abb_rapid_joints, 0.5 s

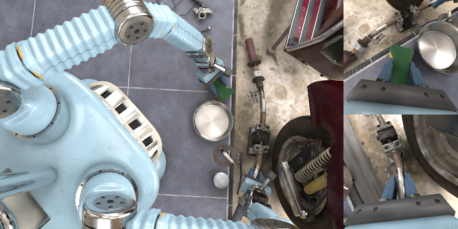R joints 44 67 -12 95 110 26 -4, 444 -460 -26, 47 15 -87, 42 -90 8, 24. L joints -12 90 -3 68 49 26 59, 557 -121 27, 2 -60 -80, -100 -3 -1, 41. Torso joints 31. Camera 269 -166 1101, 8 8 -99, 74 -67 0
T_ROB_R: MoveAbsJ [44.4,67.1,-11.9,94.6,110.3,26.1,-4.0], vmax, fine, tool0;
T_ROB_R: g_MoveTo 24.5;
T_ROB_L: MoveAbsJ [-12.2,89.7,-3.1,67.6,48.6,25.8,58.7], vmax, fine, tool0;
T_ROB_L: g_MoveTo 41.1;
Set_torso [31.0];

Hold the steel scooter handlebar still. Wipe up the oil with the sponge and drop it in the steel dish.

T_ROB_R: MoveAbsJ [44.4,67.1,-11.9,94.7,110.2,26.0,-4.0], vmax, fine, tool0;
T_ROB_R: g_MoveTo 0.0;
T_ROB_L: MoveAbsJ [-3.5,84.2,1.1,79.5,48.6,20.8,48.5], vmax, fine, tool0;
T_ROB_L: g_MoveTo 38.2;
